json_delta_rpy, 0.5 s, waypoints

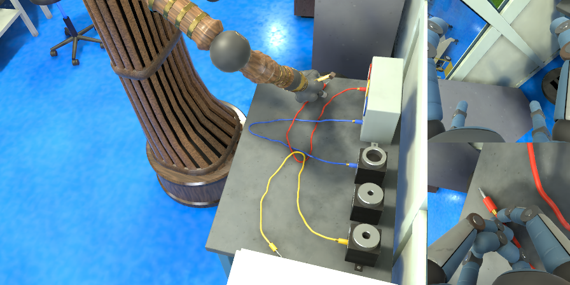R 623 63 15, 22 60 -77, -27 -72 -64, 0, tips 0 19 151, 9 0 175, 0 -24 109, -10 0 175. L 576 482 399, 83 5 -56, 5 -100 -1, 195, tips 0 110 179, 110 0 179, 0 -110 179, -110 0 179. Camera 886 -1081 1282, -36 49 -80, 90 41 -15

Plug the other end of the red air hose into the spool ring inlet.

{"right": {"position": {"x": -0.5, "y": -0.6, "z": -0.3}, "rotation": {"roll": 0.0, "pitch": 0.1, "yaw": 0.0}, "thumb": {"thumb_x": 0.0, "thumb_y": 4.8, "thumb_z": -7.9}, "index": {"index_x": -16.2, "index_y": 2.4, "index_z": -11.3}, "middle": {"middle_x": 0.0, "middle_y": -1.7, "middle_z": 4.4}, "ring": {"ring_x": 13.9, "ring_y": 1.8, "ring_z": -9.9}}, "left": {"position": {"x": 0.2, "y": 0.2, "z": -0.4}, "rotation": {"roll": 0.1, "pitch": -0.1, "yaw": 0.0}}}
